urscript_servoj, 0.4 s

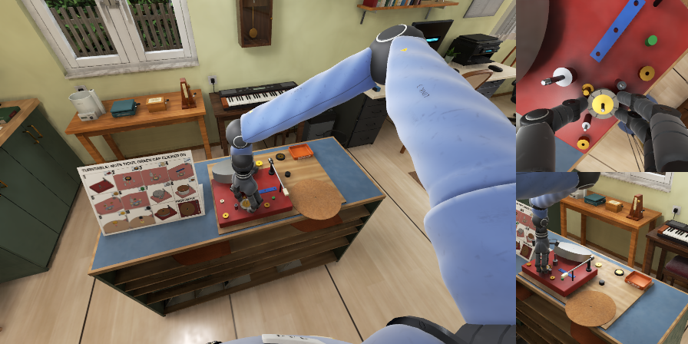R joints 98 18 -123 108 -59 -2 -48, 667 -23 941, 0 0 -100, -71 -70 0, 45, tips 0 -34 176, 15 34 178, -15 32 178. Torso joints 862. Base. Head -7 46. Camera 139 -14 1678, 69 -8 -72, -12 -99 0
servoj([1.7097, 0.3199, -2.1402, 1.8820, -1.0377, -0.0353, -0.8355])
rq_move(180)
set_thumb([0.000, -0.034, 0.176])
set_index([0.015, 0.034, 0.178])
set_middle([-0.015, 0.032, 0.178])
set_torso([0.862])
set_base([0.000, 0.000, 0.0000])
set_head([-0.1178, 0.7994])

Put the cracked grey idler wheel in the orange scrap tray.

servoj([1.7676, 0.3431, -2.1069, 1.9198, -1.0740, 0.0133, -0.8383])
rq_move(205)
set_thumb([0.000, -0.024, 0.174])
set_index([0.015, 0.025, 0.176])
set_middle([-0.015, 0.024, 0.176])
set_base([0.000, 0.000, -0.0001])
